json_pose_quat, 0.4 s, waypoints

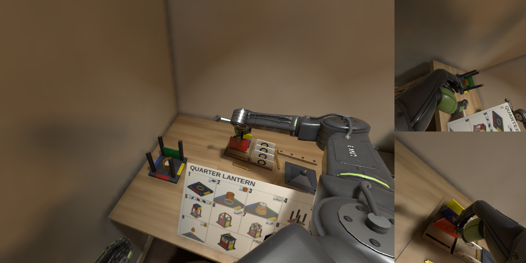R 498 -494 131, -10 -8 -99, 62 -78 0, 0, tips 14 38 124, 24 52 126, 6 54 125, -10 40 59, -21 40 53. L 272 98 152, 42 -90 8, -88 -39 26, 26, tips 15 -27 124, 21 -67 125, 4 -67 126, -12 -68 122, -27 -70 109. Base. Camera 95 -41 679, 67 -34 -66, -45 -89 0
{"right": {"position": [0.498, -0.494, 0.131], "rotation": [0.024, 0.942, 0.328, -0.061], "gripper": 0.000, "thumb": [0.014, 0.038, 0.124], "index": [0.024, 0.052, 0.126], "middle": [0.006, 0.054, 0.125], "ring": [-0.010, 0.040, 0.059], "little": [-0.021, 0.040, 0.053]}, "left": {"position": [0.272, 0.098, 0.152], "rotation": [0.474, 0.614, -0.286, 0.563], "gripper": 0.026, "thumb": [0.015, -0.027, 0.124], "index": [0.021, -0.067, 0.125], "middle": [0.004, -0.067, 0.126], "ring": [-0.012, -0.068, 0.122], "little": [-0.027, -0.070, 0.109]}, "base": [0.000, 0.000, 0.000]}

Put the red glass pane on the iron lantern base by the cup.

{"right": {"position": [0.508, -0.409, 0.173], "rotation": [0.023, 0.942, 0.330, -0.063], "thumb": [0.017, 0.052, 0.119], "index": [0.022, 0.045, 0.123], "middle": [0.006, 0.049, 0.122], "ring": [-0.011, 0.042, 0.056], "little": [-0.021, 0.041, 0.051]}, "left": {"position": [0.273, 0.099, 0.151], "gripper": 0.025, "index": [0.021, -0.067, 0.126], "middle": [0.004, -0.067, 0.125], "ring": [-0.012, -0.067, 0.122], "little": [-0.027, -0.069, 0.109]}, "base": [0.000, 0.000, 0.001]}
